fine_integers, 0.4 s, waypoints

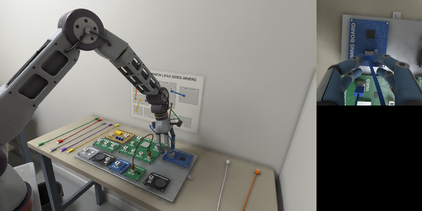R 907 -55 54, 11 -23 -97, -86 -50 2, 13, tips 18 -14 145, 18 15 145, -18 24 146, -18 -25 146. Base. Camera 435 -581 531, 57 74 -35, 80 -60 3
90723,-5467,5408,25883,-14802,3115,1281,1823,-1408,14489,1842,1473,14548,-1842,2408,14622,-1842,-2459,14621,0,0,0

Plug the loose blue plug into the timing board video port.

90723,-5528,4683,25885,-14798,3118,1,1833,2048,12311,1842,-3280,10898,-1842,2418,14616,-1842,-2391,14621,-1,-4,-1
